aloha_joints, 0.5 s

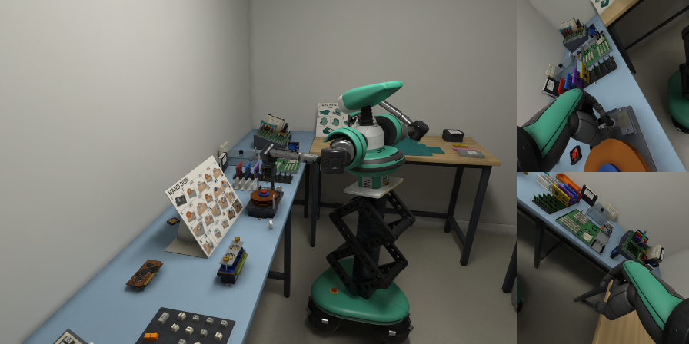R joints 127 113 -87 125 108 -85 -14, 334 -398 227, 0 0 -100, 87 50 0, 15, tips 15 26 124, 16 68 125, 6 44 75, -10 40 66, -21 39 60. L joints 80 121 -76 124 127 -60 -56, 315 406 111, 0 -1 -100, -65 76 0, 12, tips 15 -28 125, 15 -66 125, 6 -43 74, -10 -41 64, -21 -39 60. Torso joints 234. Base. Camera -698 1517 762, 66 -66 -37, -71 -70 -2
[1.398, 2.114, -1.324, 2.160, 2.222, -1.052, -0.973, 0.13, 0.015, -0.028, 0.125, 0.015, -0.066, 0.125, 0.006, -0.043, 0.074, -0.010, -0.041, 0.064, -0.021, -0.039, 0.060, 2.219, 1.971, -1.522, 2.176, 1.885, -1.485, -0.243, 0.15, 0.015, 0.026, 0.124, 0.016, 0.068, 0.125, 0.006, 0.044, 0.075, -0.010, 0.040, 0.066, -0.021, 0.039, 0.060, 0.234, 0.000, 0.000, 0.000]

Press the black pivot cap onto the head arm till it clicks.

[1.400, 2.113, -1.314, 2.157, 2.225, -1.061, -0.966, 0.05, 0.015, -0.034, 0.124, 0.015, -0.062, 0.125, 0.006, -0.044, 0.074, -0.010, -0.040, 0.066, -0.021, -0.039, 0.059, 2.219, 1.972, -1.522, 2.176, 1.885, -1.485, -0.243, 0.15, 0.015, 0.026, 0.124, 0.015, 0.067, 0.125, 0.007, 0.043, 0.074, -0.010, 0.040, 0.066, -0.021, 0.039, 0.060, 0.234, 0.000, 0.000, 0.000]
